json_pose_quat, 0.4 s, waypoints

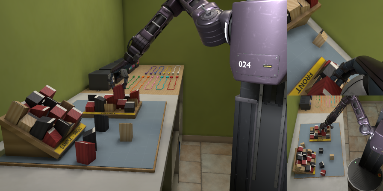R 120 -568 139, 0 -1 -100, 58 -82 0, 34, tips 14 16 104, 21 62 105, 6 62 105, -8 36 47, -18 35 43. Base. Camera 877 276 393, -71 -66 -25, -67 74 -2
{"arm": {"position": [0.120, -0.568, 0.139], "rotation": [0.003, 0.953, 0.302, -0.002], "gripper": 0.034, "thumb": [0.014, 0.016, 0.104], "index": [0.021, 0.062, 0.105], "middle": [0.006, 0.062, 0.105], "ring": [-0.008, 0.036, 0.047], "little": [-0.018, 0.035, 0.043]}, "base": [0.000, 0.000, 0.000]}

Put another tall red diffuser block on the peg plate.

{"arm": {"position": [0.120, -0.568, 0.108], "rotation": [0.003, 0.952, 0.305, -0.005], "gripper": 0.019, "thumb": [0.017, 0.047, 0.093], "index": [0.019, 0.045, 0.101], "middle": [0.005, 0.046, 0.099], "ring": [-0.009, 0.036, 0.047], "little": [-0.018, 0.034, 0.044]}}
